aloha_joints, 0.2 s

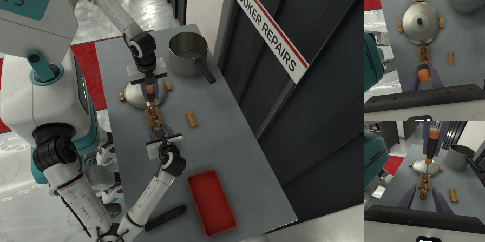R joints 22 55 -12 119 -71 81 -49, 371 -143 127, 0 82 -57, 100 0 0, 54. L joints 146 -3 -125 92 -28 68 154, 373 -36 208, 0 0 -100, 100 4 0, 29. Torso joints 268. Base. Camera 301 -604 971, 17 48 -86, 95 -30 2
[2.556, -0.046, -2.181, 1.606, -0.488, 1.182, 2.690, 0.23, 0.381, 0.954, -0.208, 2.080, -1.233, 1.415, -0.856, 0.42, 0.268, 0.000, 0.000, 0.000]

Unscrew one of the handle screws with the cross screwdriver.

[2.511, -0.001, -2.116, 1.601, -0.565, 1.232, 2.446, 0.15, 0.382, 0.954, -0.209, 2.080, -1.234, 1.415, -0.855, 0.42, 0.268, 0.000, 0.000, 0.000]
